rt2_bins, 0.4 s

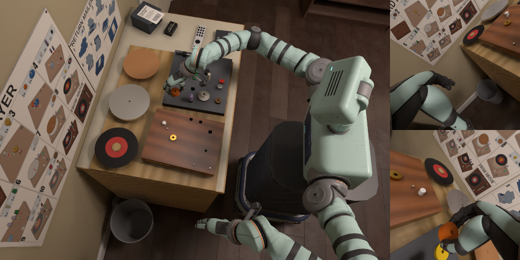R 651 -145 128, 0 0 -100, 93 37 0, 29, tips 13 18 104, 20 60 105, 5 60 105. L 430 358 192, 0 1 -100, -100 0 0, 81, tips 13 10 103, 18 -89 104, 3 -90 105. Base. Camera 521 422 1095, 2 -39 -92, -99 -16 4

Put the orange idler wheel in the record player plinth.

0 132 203 127 128 129 113 208 128 128 128 128 128 128 128 128 128 128 129 128 128 128 128 0 128 128 128 128 128 128 128 128 128 128 128 128
